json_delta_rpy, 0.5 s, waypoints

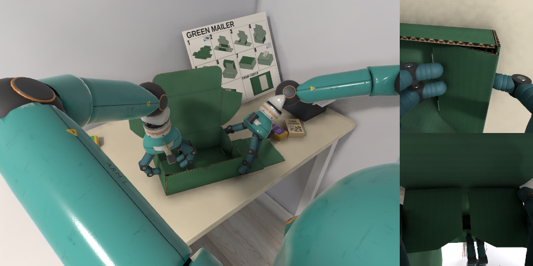R 490 -167 29, 15 72 -67, -98 21 0, 126, tips 0 -82 142, 12 69 149, -12 77 145. L 523 20 54, 0 -17 -99, 30 94 -16, 47, tips 0 34 130, 12 -32 128, -12 -29 130. Base. Camera 62 297 617, 60 -49 -64, -62 -78 2

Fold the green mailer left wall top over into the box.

{"right": {"position": {"x": 0.1, "y": 0.6, "z": -0.1}, "thumb": {"thumb_x": 0.0, "thumb_y": 0.7, "thumb_z": 1.1}, "index": {"index_x": 0.0, "index_y": -0.3, "index_z": 0.1}, "middle": {"middle_x": 0.0, "middle_y": -2.4, "middle_z": 0.9}}, "left": {"position": {"x": 1.0, "y": 1.6, "z": -13.7}, "rotation": {"roll": 6.4, "pitch": -3.3, "yaw": 0.3}, "grip": 0.35, "thumb": {"thumb_x": 0.0, "thumb_y": -2.4, "thumb_z": -1.2}, "index": {"index_x": 0.0, "index_y": 0.0, "index_z": -0.1}, "middle": {"middle_x": 0.0, "middle_y": -0.4, "middle_z": 0.2}}}
